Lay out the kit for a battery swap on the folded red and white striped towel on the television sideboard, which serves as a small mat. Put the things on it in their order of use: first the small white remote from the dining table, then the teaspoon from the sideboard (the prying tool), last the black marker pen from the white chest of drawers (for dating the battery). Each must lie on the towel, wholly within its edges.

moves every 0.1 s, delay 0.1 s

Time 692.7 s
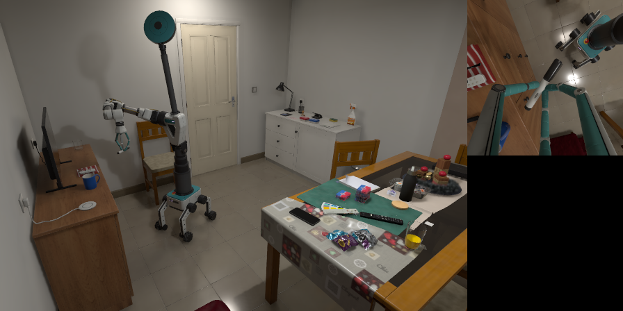C522 R277688756500600500596500473009t500479699i505503699m494503699e234611833

R477506499500506500500
R462511497500509500500
R451515496500512500500
R443517495500514500500
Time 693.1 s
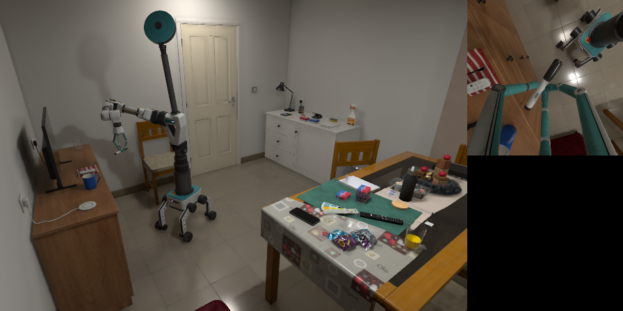C522 R270690756500600500595500468009t500479699i505503699m494503699e232613836

R439518495500515501500
R437519495499515501500e495513512
R437519495499515501500
R436519495499515501500
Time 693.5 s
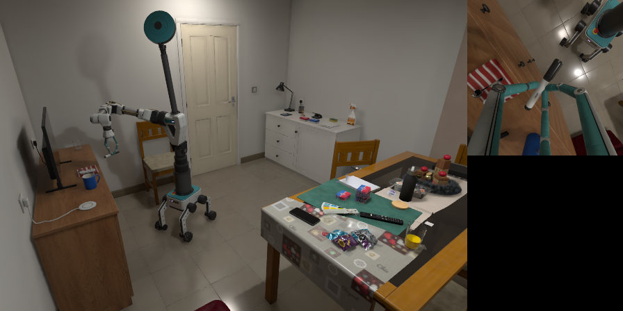C522 R250696754501600501588500452009t500479699i505503699m494503699e230619841

R436519495500516501500
R436519495500516501500
R437518495500516501500
R437519495499515501500
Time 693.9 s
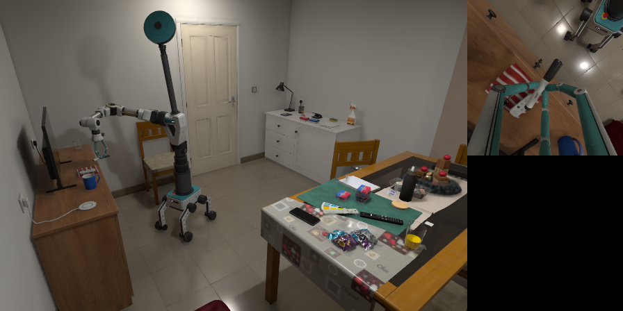C522 R227704752501600500577499437009t500479699i505503699m494503699e229623841

R438520495499515501500
R443522495499514501500
R452524496500513502500
R468524498500509502500e501511483
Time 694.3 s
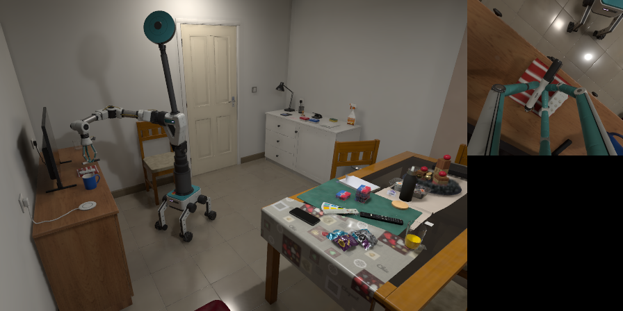C522 R205711750501600500565499424009t500479699i505503699m494503699e228628836

R484523499e501509490
R495518500e500508494
R500514500
hold
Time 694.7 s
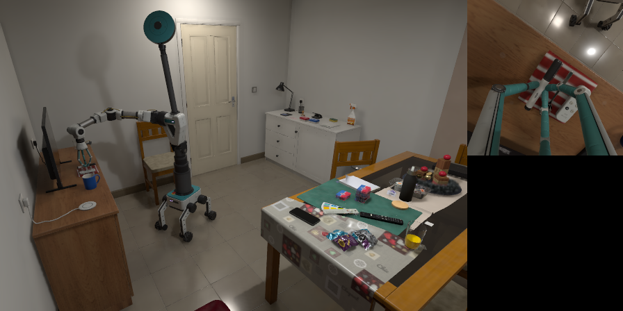C522 R196719750500600500558500419009t500479699i505503699m494503699e229631832

hold
hold
R501500501
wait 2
Rt500508498i496494498m502495499
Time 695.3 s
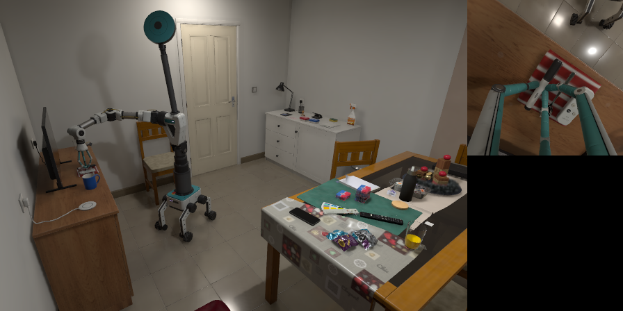C522 R196721749500600500558500419009t500479699i505503699m494503699e229632832

Rt500499500i500500501m500500501
Ri501500500m499500500
Rt500498500i502500500m498501500
Rt500498500i502500499
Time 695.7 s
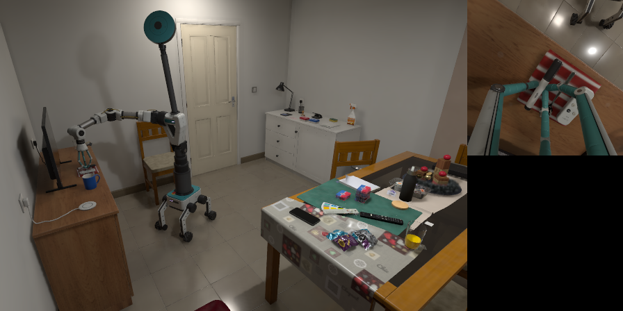C522 R196721749500600500558500419012t500477699i505504700m494504699e229632832

Rt500498500i503501500m497501500
Rt500492500i513507500m489506500
Rt500489500i518510500m484509500
Rt500492500i515508500m486508500
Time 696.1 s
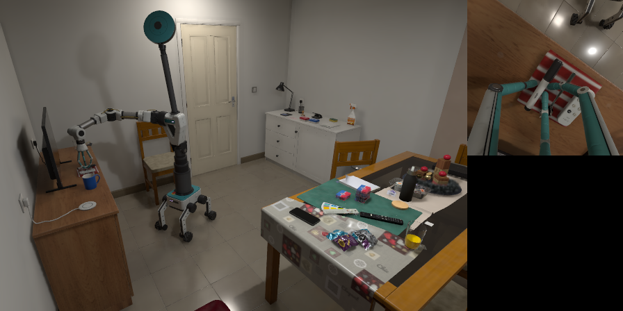C522 R196722750500600500558500419027t500471700i513508699m486508699e229632832

Rt500499500
R502496500t500503500
R502490500t500504500
R502482500t500504500
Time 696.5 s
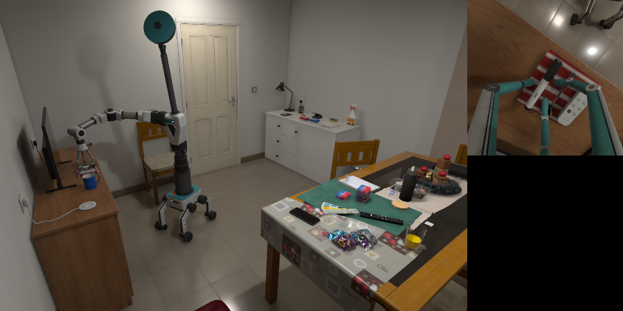C522 R196721750500600500558500419046t500468700i524514699m476514699e229632832

R502473501t500503500
R507463504
R515454509
R526450516
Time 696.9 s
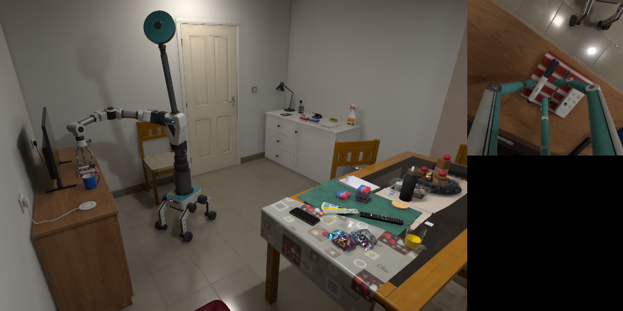C522 R197712750500600500558500419044t500471699i525514699m476514699e229629833

R534451522
R538457525
R538463525
R534469522501500499500
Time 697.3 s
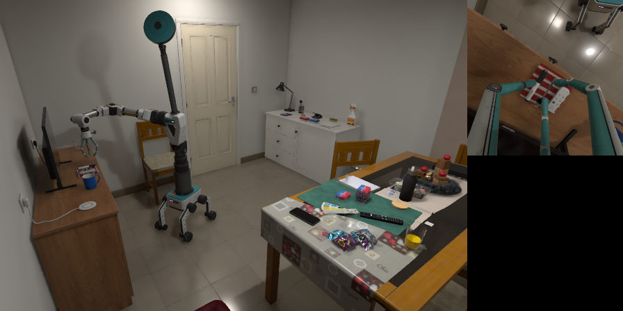C522 R208697757499600499558500419044t500471699i525514699m476514699e229622844

R528475518
R520483513
R511491507
hold
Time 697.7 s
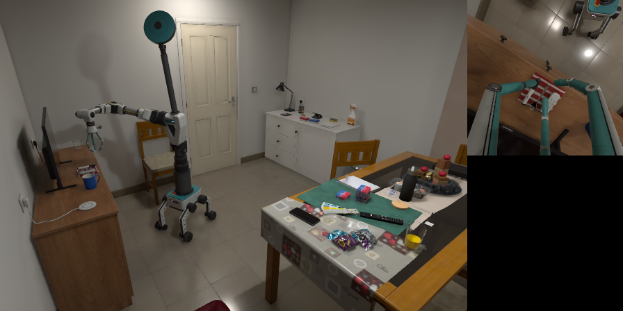C522 R216689763500600500558500419044t500471699i525514699m476514699e229620851

hold
R502498500
hold
hold
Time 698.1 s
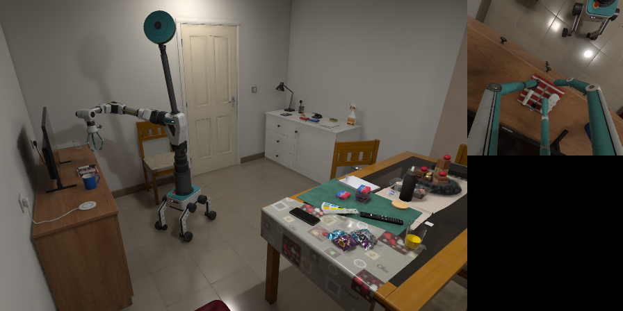C522 R217688763500600500558500419044t500471699i525514699m476514699e229620852

hold
hold
hold
hold
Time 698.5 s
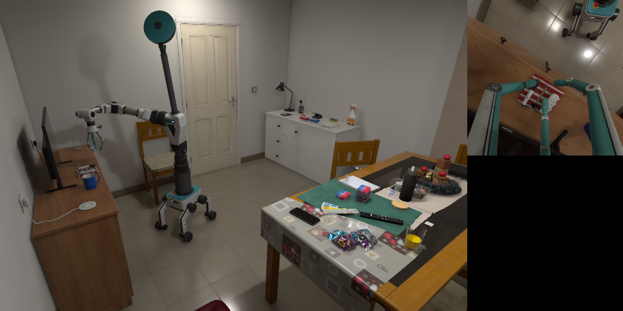C522 R217688763500600500558500419044t500471699i525514699m476514699e229620852

hold
hold
hold
hold
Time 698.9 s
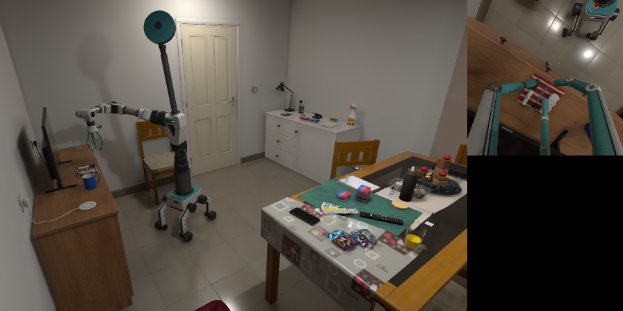C522 R217688763500600500558500419044t500471699i525514699m476514699e229620852

done
